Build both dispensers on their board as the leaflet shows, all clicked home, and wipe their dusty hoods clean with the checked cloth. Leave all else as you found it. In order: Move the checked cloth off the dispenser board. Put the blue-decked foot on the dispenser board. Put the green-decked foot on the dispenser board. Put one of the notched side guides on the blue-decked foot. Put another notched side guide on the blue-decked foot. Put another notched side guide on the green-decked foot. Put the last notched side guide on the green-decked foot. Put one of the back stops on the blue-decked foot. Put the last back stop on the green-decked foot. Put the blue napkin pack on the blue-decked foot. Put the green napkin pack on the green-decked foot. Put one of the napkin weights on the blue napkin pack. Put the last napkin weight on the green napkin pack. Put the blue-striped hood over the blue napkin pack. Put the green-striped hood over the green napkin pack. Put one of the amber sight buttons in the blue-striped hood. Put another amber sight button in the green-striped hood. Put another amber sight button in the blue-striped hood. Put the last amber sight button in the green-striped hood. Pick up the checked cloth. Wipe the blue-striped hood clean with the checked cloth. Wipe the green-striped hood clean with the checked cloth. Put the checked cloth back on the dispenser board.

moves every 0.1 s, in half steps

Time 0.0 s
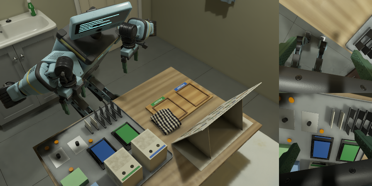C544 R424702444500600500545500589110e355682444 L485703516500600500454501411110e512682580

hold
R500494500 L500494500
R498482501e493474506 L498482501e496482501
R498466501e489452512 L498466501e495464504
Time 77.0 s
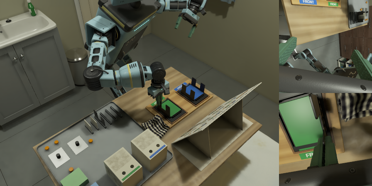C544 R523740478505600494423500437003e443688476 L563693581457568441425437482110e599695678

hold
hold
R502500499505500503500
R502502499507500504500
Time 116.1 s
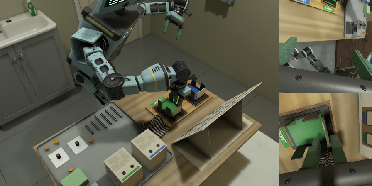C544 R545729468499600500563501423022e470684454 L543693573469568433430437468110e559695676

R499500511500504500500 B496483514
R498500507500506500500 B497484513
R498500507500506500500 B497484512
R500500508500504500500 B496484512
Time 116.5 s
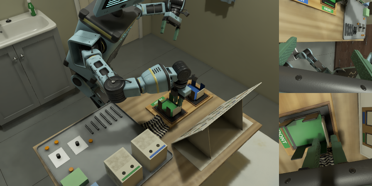C544 R545729468499600500563501423022e472685449 L540693571472568432431437465110e552695674

R498500507502504499500 B496485512
R496500509502504499500 B496485512
R498500507500506500500 B497486511
R500500506 B497486511
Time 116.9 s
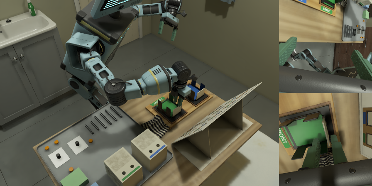C544 R545730468499600501564501423022e472685445 L536693569474568431432437463110e545695673

R500500506500504500500 B497487510
R500500506500504500500 B497487510
R498500507500504500500 B497488509
R500500506 B497489509
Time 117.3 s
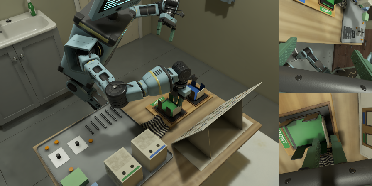C544 R545730468499600500564501423022e474685442 L534693567476568431433437461110e539695671

R499500504500502500500 B498490508
R499500504500504500500 B498490508
R499500504 B498491507
R499500504500502500500 B498492506
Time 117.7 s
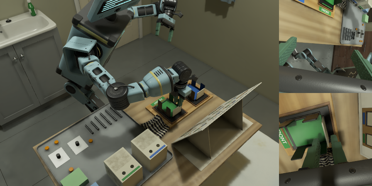C544 R545730468499600500564501423022e475685439 L532693566478568430434437459110e534695670

R499498504500502500500 B498493505
R499500504500502500500 B499494505
R499500502500502500500 B499495504
B499496503
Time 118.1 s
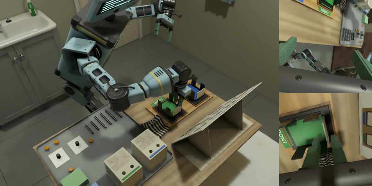C544 R545730468499600500564501423022e475685437 L531693565479568430435437458110e532695669

B499497502
R501500502 B500498502
R501500502
hold
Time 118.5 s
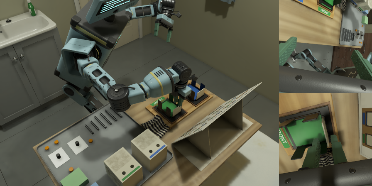C544 R545730468499600500564501423022e476685437 L530693565479568430435437458110e531695669

hold
hold
hold
hold
R488488487500506500500 L512502505501500510500
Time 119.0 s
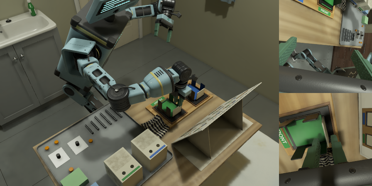C544 R545730468499600500564501423022e476685437 L530693565479568430435437458110e531695669

R473476470500512500522 L526502511502500522500
R451470443500522500500 L545504518505498538500
R430470422500532500540 L563504524506494550500
R415474406500538500538 L575504529505492561500
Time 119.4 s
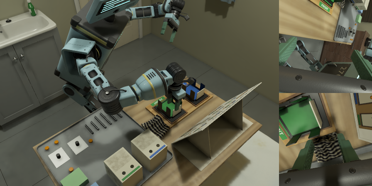C544 R536724457499600500551501414055e465683430 L540693569464562431454423455110e531697667

R408476397500542500535 L583504530503488568500
R405482394501542502500 L590504531499482571500
R406486396501542502500 L589502529499480571500
R406492396500542500500 L584500526500478565500e510506476
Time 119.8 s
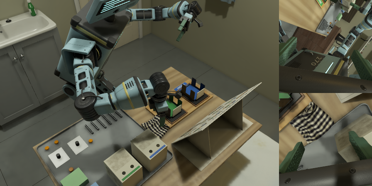C544 R516720434499600500522501403090e442682422 L558693575445539426503412452110e533701662

R406496396500542500500 L574502520499478554500e508502483
R405498394500544500500 L557500517499482540500
R405500394501544502500 L536500511499488527500
R405500394501542502500 L518498505
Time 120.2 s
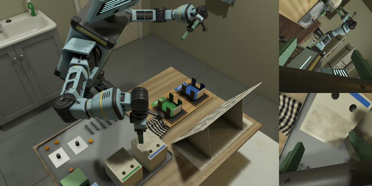C544 R496719412500600501490501400090e422681421 L571693579446520418536418455110e535702659

R406502396500542500500 L506500500501498504500
R406500396498542501500
R405500394498542501500
R406500396498542501500
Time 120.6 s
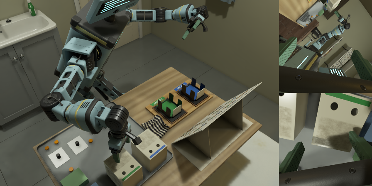C544 R476719389500600501460501408090e409680423 L572693579446520418538419455110e535702659

R406502396500542500500
R409508399501540502500
R417518407499538502500
R433542423498532501500
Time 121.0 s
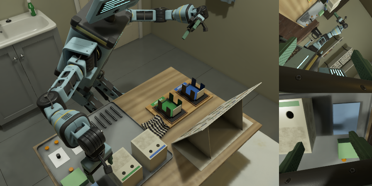C544 R457721367500600502434501425090e407680424 L572693579446520418538419455110e535702659

R451564445498522501500
R469564463498514501500
R483548478498508501500
R493524490
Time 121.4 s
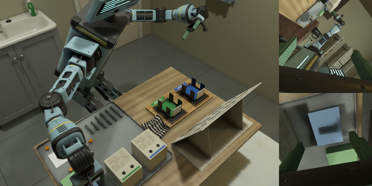C544 R449733358500600501425501433090e408681423 L572693579446520418538419455110e535702659

R497508497
hold
hold
R502514499
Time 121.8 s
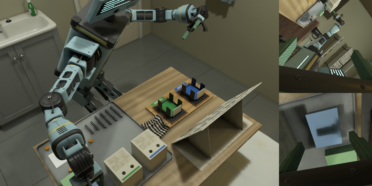C544 R449734358500600501425500434090e408681423 L572693579446520418538419455110e535702659

R502530499
R502548499
R500558500
R500560500498502501500
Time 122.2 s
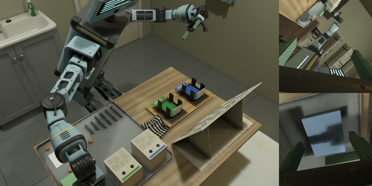C544 R449745358500600501425500434090e409682423 L572693579446520418538419455110e535702659

R500554500
R500540500500500500500
R500526500
R500514500
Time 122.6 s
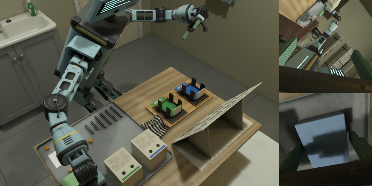C544 R449752358499600501425500434090e410683423 L572693579446520418538419455110e535702659

hold
hold
R500498500500500500479
hold
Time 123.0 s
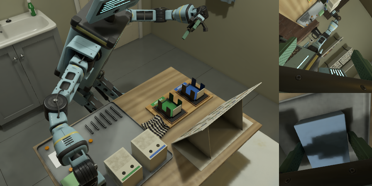C544 R449753358499600501425500434079e410683423 L572693579446520418538419455110e535702659

hold
hold
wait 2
R502480501
R504456505
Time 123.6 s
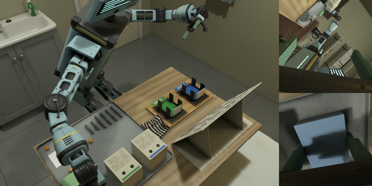C544 R449751358499600501425500434075e410683423 L572693579446520418538419455110e535702659

R510424512
R516398520
R525386530
R534386540
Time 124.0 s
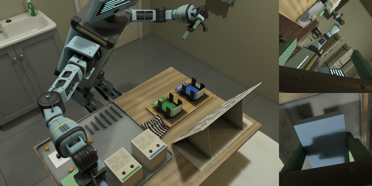C544 R452731362500600500425500434075e406680424 L572693579446520418538419455110e535702658

R544408552
R553436564
R569466582502500499500
R584488597
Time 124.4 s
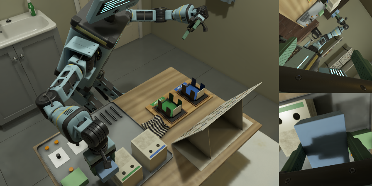C544 R463716376499600500425499434075e406679424 L572693579446520418538419455110e535702658

R590498603502502499500
R591502607
R591502607
R591502607
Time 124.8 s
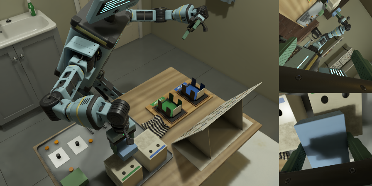C544 R482716398499600500424499435075e412680423 L572693579446520418538419455110e535702658

R588502604e564510490 Le500500500
R590502605
R590498605
R588502606
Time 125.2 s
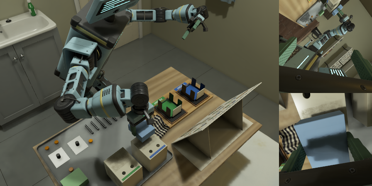C544 R501716421499600500424499435075e427683421 L572693579446520418538419455110e535702658

R588502606500502500500
R588502606e604508514
R588504604e602506521
R588506604e604492529
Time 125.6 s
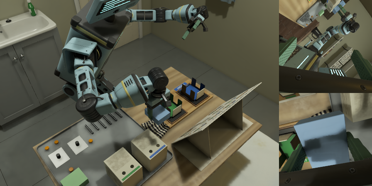C544 R519717443499600500423499436075e449685424 L572693579446520418538419455110e535702658

R586510605e604488537
R588508604e602478544
R588510604e600482553
R587508602e599490563
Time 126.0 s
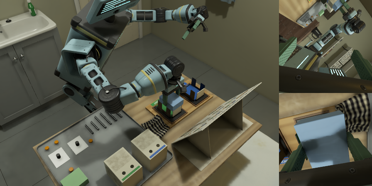C544 R538719466499600500424499436075e471682434 L572694579446520418538419455110e535702658

R585508603500502500500e595498573
R586512605e594498583
R588512604e588494591
R588508604e580494600
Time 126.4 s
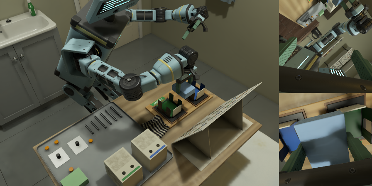C544 R557721488498600500423498436075e491680452 L572694579446520418538419455110e535702658

R581510595
R572516586
R552522560
R531520535
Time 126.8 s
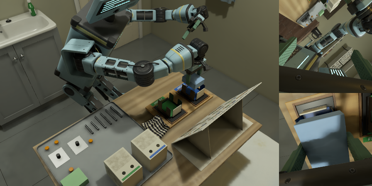C544 R570724506498600500423498436075e504680472 L572693579446520418538419455110e535702658

R516514514
R505504503499502498500
hold
hold
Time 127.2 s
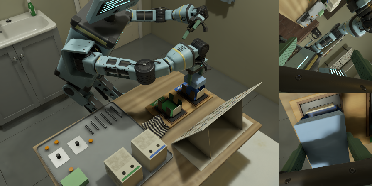C544 R573726509499600500422499437075e505681475 L572693579446520418538419455110e535702658

R498506501502498499500
R497514503
R497526503
R498534501
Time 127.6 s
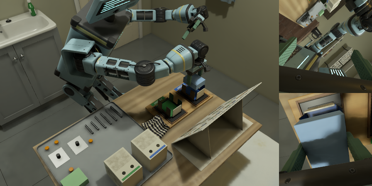C544 R573729509499600500423500436075e505683474 L572693579446520418538419455110e535702658

R499542498
R501544498
R502544499
R502542499
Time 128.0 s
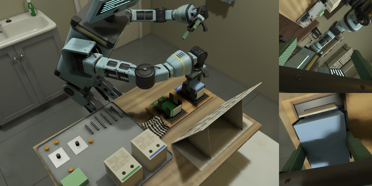C544 R573738509499600501423500436075e504687474 L572693579446520418538419455110e535702658

R502534499
R501526498
R501516498499500498500
R500512500
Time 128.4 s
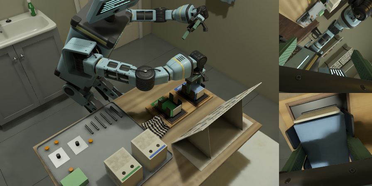C544 R573744509500600501423500436075e504690474 L572693579446520418538419455110e535702658

R500508500
hold
hold
R500502500500500500514
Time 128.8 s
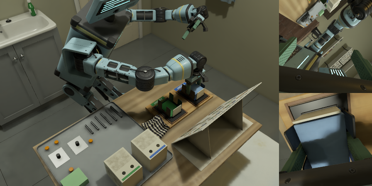C544 R573745509500600500423500436075e504691474 L572693579446520418538419455110e535702658

R500502500500500500511
hold
hold
hold
hold
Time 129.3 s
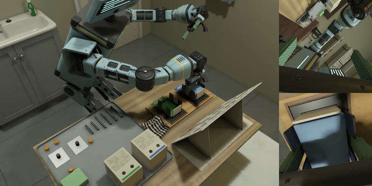C544 R573745509499600500423500436086e504691474 L572693579446520418538419455110e535702658

R500480500
R498454501
R495426497
R489414491500502500500
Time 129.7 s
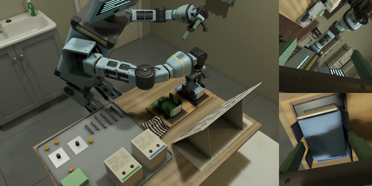C544 R573736508500600500423500436086e504686473 L572693579446520418538419455110e535702658

R472426475500508500500
R452450455500516500503
R427472433501522502500
R406486417501526502500
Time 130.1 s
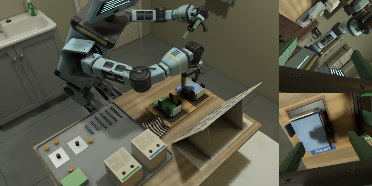C544 R563724499500600500417500445089e498682460 L572693579446520418538419455110e535702658

R397492409502528501500
R395494407502530501500
R397494409501530502500
R395494409501530502500
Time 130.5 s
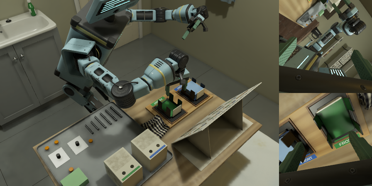C544 R541722480500600501407501463089e478684438 L572693579446520418538419455110e535702658

R395494407501530502500
R395494407501530502500e381492440
R395494407501530502500
R394492405501532502500
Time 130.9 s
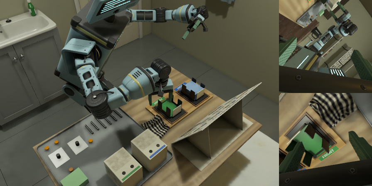C544 R519721460500600500401501485089e452683425 L572694579446520418538419455110e535702659

R397494407501530502500
R395494407501530502500
R397496409501530502500
R397498409501530502500
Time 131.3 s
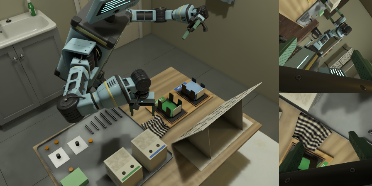C544 R497720440500600501400500508089e424682421 L572693579446520418538419455110e535702659

R397498407501530502500
R397500409498528501500
R397500409498528501500
R395500407500530500500e407496533
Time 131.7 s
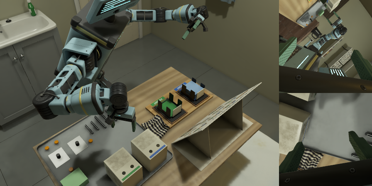C544 R478719423500600501404500526089e399679426 L572693579446520418538419455110e535702659

R397500409501530502500
R397502407501530502500
R395502407499530502500
R395504409498530501500e454498528
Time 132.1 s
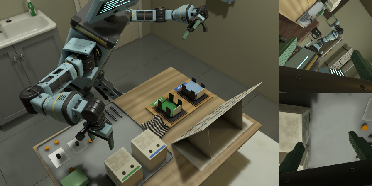C544 R453719400499600501413499550089e385678433 L572693579446520418538419455110e535702659

R400518412498528501500e465502522 L500500500
R403536415498528501500e474500518
R414552425498526501500e486500508
R428560435498522501500e493504504
